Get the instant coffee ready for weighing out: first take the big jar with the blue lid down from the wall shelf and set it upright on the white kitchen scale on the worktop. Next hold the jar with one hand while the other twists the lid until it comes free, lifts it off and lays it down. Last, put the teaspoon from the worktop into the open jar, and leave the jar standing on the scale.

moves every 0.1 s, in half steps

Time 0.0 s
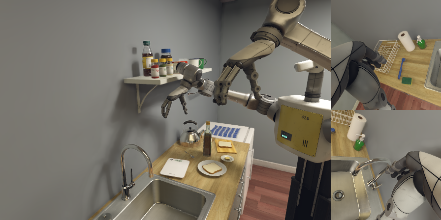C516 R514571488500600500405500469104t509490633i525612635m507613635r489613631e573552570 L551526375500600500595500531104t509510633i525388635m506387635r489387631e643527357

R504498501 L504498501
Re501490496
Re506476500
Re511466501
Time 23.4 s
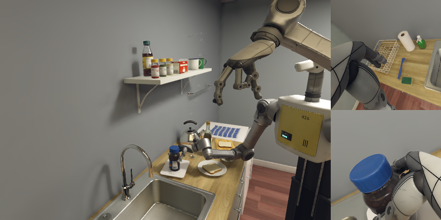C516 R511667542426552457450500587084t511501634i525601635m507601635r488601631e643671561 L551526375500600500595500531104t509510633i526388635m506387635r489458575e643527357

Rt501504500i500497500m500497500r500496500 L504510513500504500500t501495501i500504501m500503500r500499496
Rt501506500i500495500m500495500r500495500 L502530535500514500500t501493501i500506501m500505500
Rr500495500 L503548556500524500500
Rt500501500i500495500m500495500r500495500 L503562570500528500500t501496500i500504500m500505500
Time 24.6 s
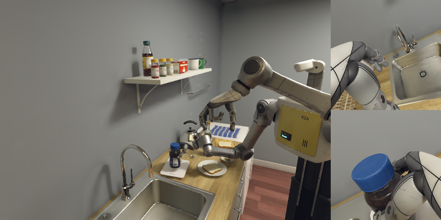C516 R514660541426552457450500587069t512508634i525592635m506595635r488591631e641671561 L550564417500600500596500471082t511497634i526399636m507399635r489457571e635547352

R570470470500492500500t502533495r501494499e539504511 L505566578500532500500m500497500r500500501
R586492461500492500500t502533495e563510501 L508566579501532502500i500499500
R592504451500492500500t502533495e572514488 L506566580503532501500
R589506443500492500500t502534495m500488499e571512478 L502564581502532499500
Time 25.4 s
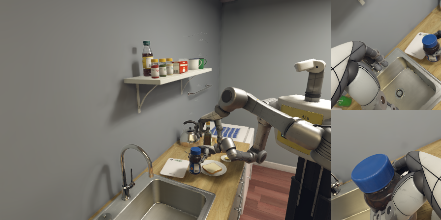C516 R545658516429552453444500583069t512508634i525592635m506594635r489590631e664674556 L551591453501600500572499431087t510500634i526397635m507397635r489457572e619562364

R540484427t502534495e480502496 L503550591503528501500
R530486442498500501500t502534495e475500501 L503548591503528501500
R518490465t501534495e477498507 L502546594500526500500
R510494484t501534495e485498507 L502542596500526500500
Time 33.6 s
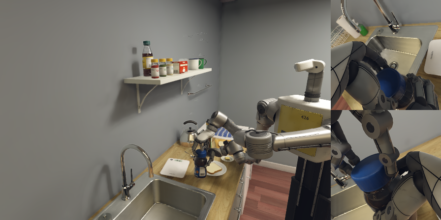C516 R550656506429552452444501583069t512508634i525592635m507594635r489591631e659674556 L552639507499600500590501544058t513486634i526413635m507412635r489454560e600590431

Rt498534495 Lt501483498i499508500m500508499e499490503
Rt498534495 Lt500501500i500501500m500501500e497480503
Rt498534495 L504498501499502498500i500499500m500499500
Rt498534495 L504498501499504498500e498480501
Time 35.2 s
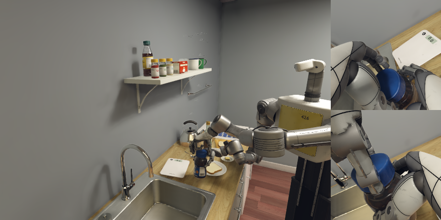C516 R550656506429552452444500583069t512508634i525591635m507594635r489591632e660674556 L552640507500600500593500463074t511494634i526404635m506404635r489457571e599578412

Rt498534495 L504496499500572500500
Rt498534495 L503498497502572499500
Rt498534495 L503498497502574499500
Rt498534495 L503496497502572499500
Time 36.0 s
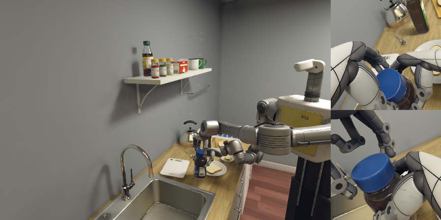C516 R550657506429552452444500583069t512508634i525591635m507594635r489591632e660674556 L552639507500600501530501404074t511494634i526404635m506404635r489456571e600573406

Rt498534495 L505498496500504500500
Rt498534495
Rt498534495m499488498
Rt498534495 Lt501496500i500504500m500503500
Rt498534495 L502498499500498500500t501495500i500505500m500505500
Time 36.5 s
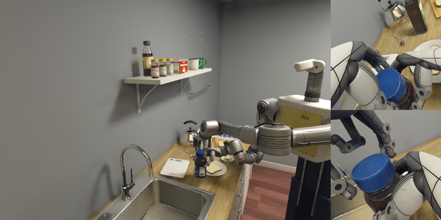C516 R550656506429552452444500583069t512508634i525591635m506594635r489590632e660674556 L552639507500600500529500404073t511494634i526405635m506404635r489456571e600573406

Rt498534495 L504498499500496500500t501495500i500505500
Rt498534495 Lt501495500i500505500m500505500
Rt498534495 L504496499500496500500t501495500i500505500m500505500
Rt498534495 L504496499500494500500m500505500
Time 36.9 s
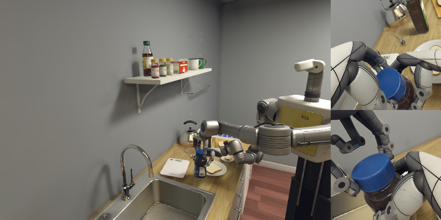C516 R550656506429552452444500583069t512508634i525591635m506594635r489590632e660674556 L552639507500600500532500405062t512489634i526411635m506410635r489456571e600573406

Rt498534495 L504498499500486500500t500492500i499503500m500502500r500500499
Rt498534495 L504498499500472500500t501482499i499507500m500506499r500500497
Rt498534495 L504498499500458500500t502474496i499511499m500509498
Rt498534495 L504498499501448502500t501477497i499510499r500500497
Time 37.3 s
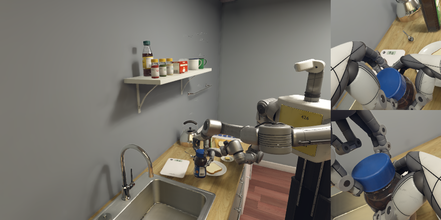C516 R550656506429552452444500583069t512508634i525591635m506594635r489591632e660674556 L552639507501600500549500413058t512486634i526412636m506412635r489456569e600572405

Rt498534495 L504498499501440502500t501478497i499512499m500510498r500500497
Rt498534495 L504498499500438500500t501482498i499510499m500508499r500500497
Rt498534495 L503498501500438500500t501485498i499508499m500507499r500500497
Rt498534495 L503498501500438500500t501487498i499507499m500505499r500499497
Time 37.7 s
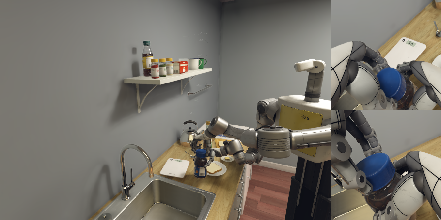C516 R550656506429552452444500583069t512508634i525592635m506594635r489590632e660674556 L552639507500600501582500443058t512487634i526413635m507413635r489456566e600576407

Rt498533495m501488498 L503498501498436501500t500488499i499506500r500499497e495508544
Rt498534495e495500497 L504498501498438501500t501489499i499505500m500503500r500499497
Rt498533495 L504498501498438501500t501489499i499504500r500499497
Rt498533495 L504498499498436501500t501489499e496504560
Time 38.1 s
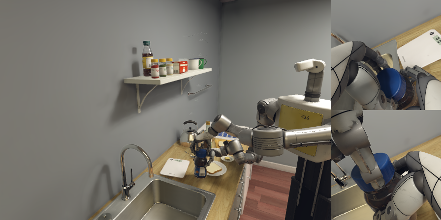C516 R551657506429552452444501583069t512508634i525592635m507594635r489590632e660674556 L552639507500600501599500486059t512488634i526413636m507413635r489455562e599579416

Rt498533495 L502496499498436501500t501488499r500499498
Rt498533495 L504498501499438498500t501488499r500499499
Rt498533495m500488498 L504498501499444498500t501488499
Rt498533495 L504498499497452499500t501488499e503502551
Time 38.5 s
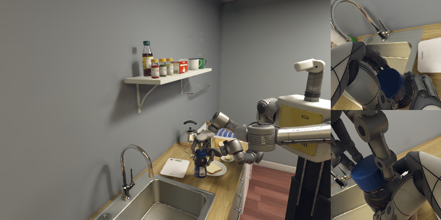C516 R550656506429552452444501583068t512508634i525592635m507594635r489591631e660674556 L551639507499600501595500530059t512488634i526413636m507413635r489454560e599580427

Rt498533495 L506498498497468499500t501488499
Rt498533495 Lt501488499
Rt498533495 L504498499499496498500t501488499
Rt498533495 Lt500488499
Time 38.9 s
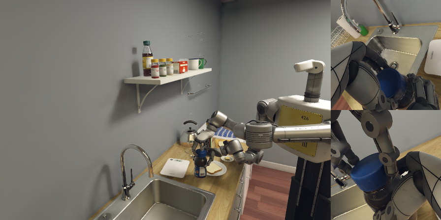C516 R550656506429552452444501583069t512508634i525592635m506594635r489591631e659675556 L551639507499600500590501544059t512487634i526412635m507412635r489454560e599580432

Rt498533495 Lt500488499
Rt497533495 L504498501t500494500i500503500m500502500
Rt497533495 L504498501500502500500t500501500i500501500m500501500
Rt497533495 L504498501500504500500i500499500m500499500
Rt497533495 L504498499501506497500
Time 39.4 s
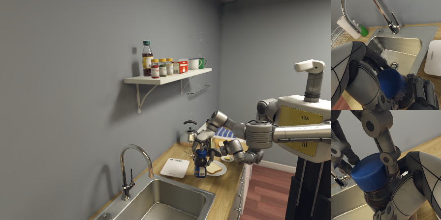C516 R550656506429552452444501583069t512508634i525592635m506594635r489591632e659675556 L551639507498600500590502543061t512490634i526412636m506412635r489454560e599580432

Rt497533495 L504500499501514497500t500500499i500498500m500498500
Rt497533495 L504500499499530498500t500501500i500498500m500498500
Rt497533495 L506498498500548500500t499504500i500495500m500494500
Rt497534495 L506496498500562500500t499506500i500494500m500493500r500502505
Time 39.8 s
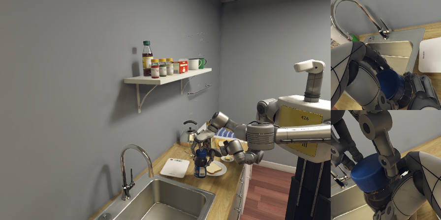C516 R550656506429552452444500583069t512508634i525591635m507594635r489590632e659675556 L552639507499600500597501523066t512491634i526409636m506409635r489454560e598579426

Rt497534495i499482499 L505498496500570500500t499504500i500495500r500503507e502490432
Rt497534495 L505498496500574500500t500501500r500503507
Rt497534495 L505498496502574499500r500501506
Rt497534495 L503498497501574497500r500500505e506494446
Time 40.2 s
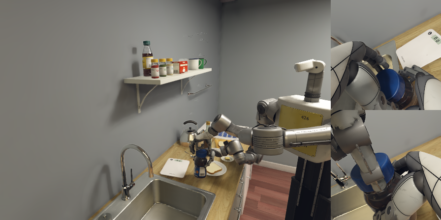C516 R550656506429552452444500583069t512508634i525591636m507594635r489590632e660675556 L552639507499600500596501470074t511495634i526405636m506404635r489457568e599578413

Rt497534495e497498499 L503498497502574499500
Rt497534495 L504498499502574499500m501500500
Rt497534495e492506496 L505500496502574499500e504472480
Rt497534495 L503494497500574500500
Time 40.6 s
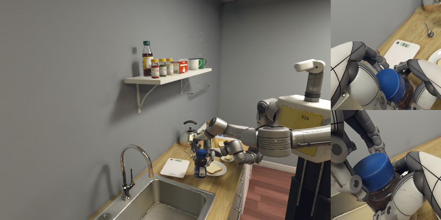C516 R550656506429552452444500583069t512508634i525591636m507594635r489590632e660674556 L552640507500600500566500425074t511494634i526405636m507404635r489457571e600573406

Rt497534495 L503496497502568499500
Rt497534495 L502496499502554499500
Rt497534495 L502496499502536499500
Rt497534495 L504496499500516500500
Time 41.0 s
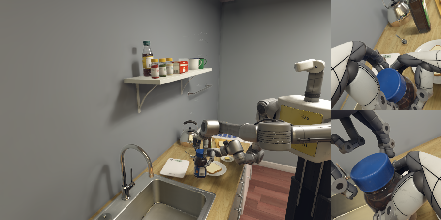C516 R550656506429552452444500583069t512508634i525591636m507594635r489590631e660674556 L552639507500600500531500405074t511494634i526405636m507404635r489457571e600570407

Rt497534495
Rt497534495 L506496498500500500500
Rt498534495
Rt498534495 Lt501496500i500503500m500504500
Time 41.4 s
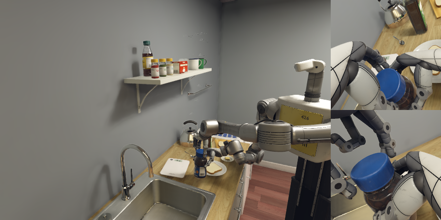C516 R550656506429552452444500583069t512508634i525591636m507594635r489590632e660674556 L552639507500600500529500404074t511494634i526405636m507404635r489457571e600570407

Rt498534495 L501498497500498500500t501495500i500505500m500505500
Rt498534495 Lt501495500
Rt498534495 L504498499500496500500t501495500i500505500m500505500
Rt498534495 L506498498500494500500t501495500i500505500m500505500
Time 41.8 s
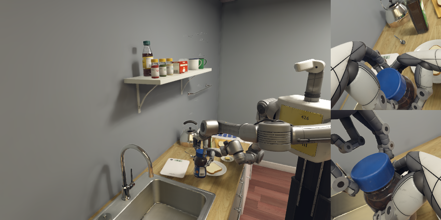C516 R550656506429552452444500583069t512508634i525591636m507594635r489590632e660674556 L552639507500600500531500405063t512489634i526411636m507410635r489457571e600570407

Rt498534495i498481498 L506498498500494500500t500499500i499500500m500501500
Rt498534495 L504498499500486500500t500492500i499503500m499502499r500500499
Rt498534495 L504498499501474502500t501482498i499507499m499507498r500500497
Rt498534495 L504496499501460502500t502474497i499512499m499511498
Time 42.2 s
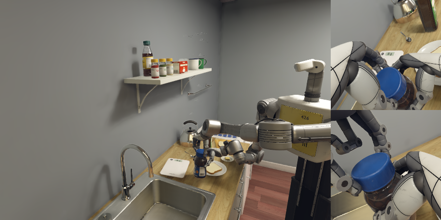C516 R550656506429552452444500583069t512508634i525591636m507594635r489590632e660674556 L552639507500600500545500411058t513487634i525412635m506412635r489456569e600569406

Rt498534495 L504496501500446500500t501477497i499510499m500509499r500500497
Rt498534495 L504496501500440500500t501478497i499512499m500510499r500500497
Rt498534495 L504498501501438502500t501481498i499510499m500508499r500500497
Rt498534495 L503498501501438502500t501484498i500508499m500507499r500500497
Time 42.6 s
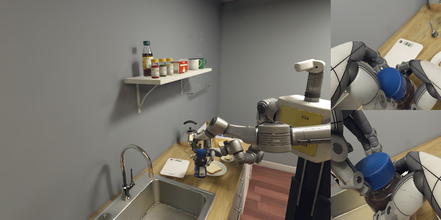C516 R550656506429552452444500583069t512508634i525591635m507594635r489590632e660674556 L552639507500600500579500438058t512487634i525413635m506413635r489456566e600572407

Rt498534495 L503498501500436500500t500486498i500507499m500505499r500499497
Rt497533495r501494499 L504498501500436500500t500488499i500505500m500504500r500499497e493510538
Rt497534495 L504496501500438500500t500489499m500503500r500499497
Rt497534495 L503496501498438501500t500489499i499504500
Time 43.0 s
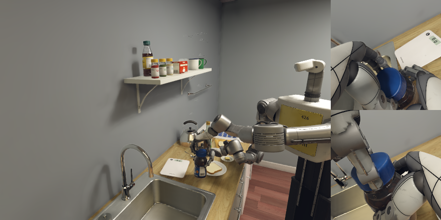C516 R550656506429552452444501583069t512508634i525591635m506594635r489590631e660674556 L552639507500600501598500480059t512488634i526413635m507413635r489455562e599574413

Rt497534495 L503498501498436501500t500489499r500499498
Rt497533495 L504498501500436500500t500489499e496504562
Rt497533495 L504498501499438498500t500489499r500498499
Rt497533495 L504498501497444499500t500489499
